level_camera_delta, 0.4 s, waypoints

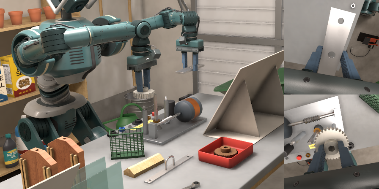R -20 439 1633, 0 100 0, -64 0 -77, 28. L 180 454 1968, 0 100 1, -78 -1 62, 40. Base. Camera 625, -2 27 96, 100 6 0

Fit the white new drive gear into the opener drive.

R540495536500499500472 L500500500500500500490 B500500500
